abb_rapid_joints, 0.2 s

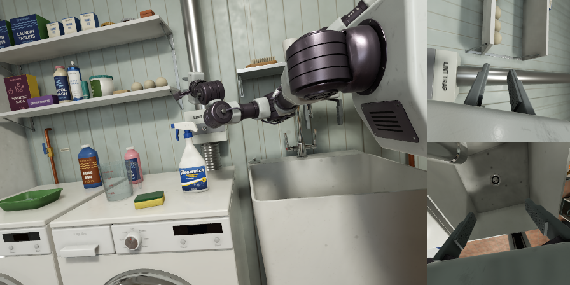R joints 138 -13 -139 85 -30 50 -164, 510 60 493, 0 0 -100, 0 -100 0, 104. L joints 82 -2 95 123 -83 -62 84, 518 573 718, 78 54 31, -25 -17 95, 36. Torso joints 684. Camera -364 356 562, 98 15 -10, 13 -98 -13
T_ROB_R: MoveAbsJ [137.7,-13.2,-139.0,85.2,-29.6,50.2,-164.3], vmax, fine, tool0;
T_ROB_R: g_MoveTo 104.0;
T_ROB_L: MoveAbsJ [81.6,-1.7,94.5,123.2,-83.4,-62.2,84.0], vmax, fine, tool0;
T_ROB_L: g_MoveTo 35.9;
Set_torso [683.7];

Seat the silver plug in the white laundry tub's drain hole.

T_ROB_R: MoveAbsJ [137.6,-13.2,-139.0,85.2,-29.6,50.1,-164.3], vmax, fine, tool0;
T_ROB_L: MoveAbsJ [67.6,2.7,79.2,123.8,-85.9,-61.6,98.3], vmax, fine, tool0;
Set_torso [684.9];
